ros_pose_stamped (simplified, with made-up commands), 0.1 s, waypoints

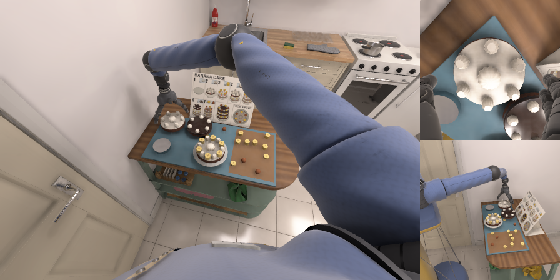R 927 122 924, -1 -1 -100, 43 -90 1, 152, tips 0 -103 170, 15 101 172, -15 101 172. Base. Head -8 51. Camera 134 -12 1635, 62 -9 -78, -14 -99 0
pose: {position: {x: 0.9269, y: 0.1220, z: 0.9238}, orientation: {x: 0.976, y: 0.219, z: -0.004, w: 0.004}}
gripper: {position: 0.1523}
thumb: {thumb_x: 0.0000, thumb_y: -0.1027, thumb_z: 0.1699}
index: {index_x: 0.0152, index_y: 0.1011, index_z: 0.1716}
middle: {middle_x: -0.0152, middle_y: 0.1013, middle_z: 0.1719}
base: {forward: 0.0000, left: 0.0000, turn_left: 0.000}
head: {pan: -0.138, tilt: 0.891}

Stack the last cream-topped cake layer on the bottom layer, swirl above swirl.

pose: {position: {x: 0.9272, y: 0.1214, z: 0.8974}, orientation: {x: 0.976, y: 0.219, z: -0.003, w: 0.005}}
thumb: {thumb_x: 0.0000, thumb_y: -0.1033, thumb_z: 0.1703}
index: {index_x: 0.0152, index_y: 0.1014, index_z: 0.1714}
middle: {middle_x: -0.0152, middle_y: 0.1016, middle_z: 0.1717}
base: {forward: 0.0003, left: -0.0010, turn_left: 0.000}
head: {pan: -0.132, tilt: 0.891}
